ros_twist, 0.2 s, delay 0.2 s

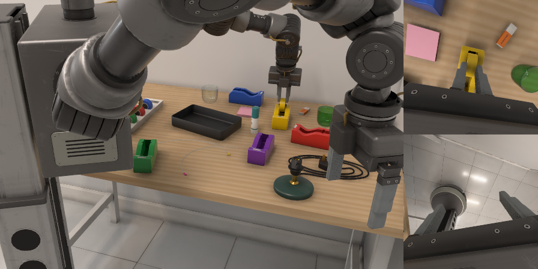R 439 -456 307, 0 0 -100, 0 -100 0, 110. L 703 436 87, 12 22 -97, 90 -44 0, 18. Base. Camera 117 -909 659, 18 87 -45, 98 -20 1

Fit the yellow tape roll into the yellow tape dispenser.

right_twist: {linear: {x: 0.000, y: 0.000, z: 0.000}, angular: {x: 0.00, y: 0.00, z: 0.00}}
right_gripper: {position: 0.110}
left_twist: {linear: {x: 0.005, y: -0.004, z: -0.020}, angular: {x: 0.06, y: 0.02, z: 0.00}}
left_gripper: {position: 0.008}
cmd_vel: {linear: {x: 0.000, y: 0.000}, angular: {z: 0.00}}
